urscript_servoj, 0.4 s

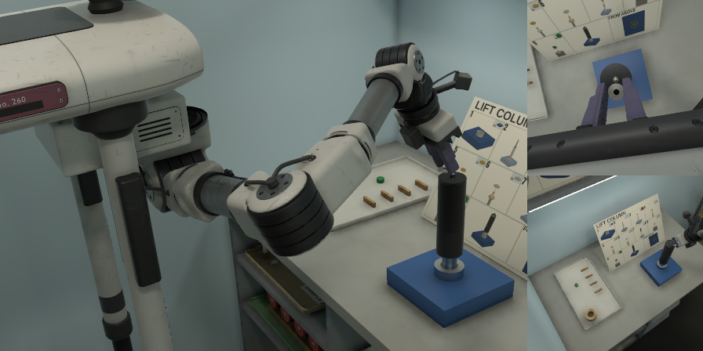R joints 91 100 -68 121 -86 81 36, 675 -191 282, 45 -2 -89, -6 -100 0, 22. Torso joints 613. Base. Camera -106 -1036 819, 40 81 -43, 87 -48 -8
servoj([1.5904, 1.7481, -1.1929, 2.1063, -1.4948, 1.4138, 0.6364])
rq_move(204)
set_torso([0.613])
set_base([0.000, 0.000, 0.0000])

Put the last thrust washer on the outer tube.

servoj([1.5755, 1.7459, -1.1996, 2.0896, -1.5033, 1.4166, 0.6323])
rq_move(211)
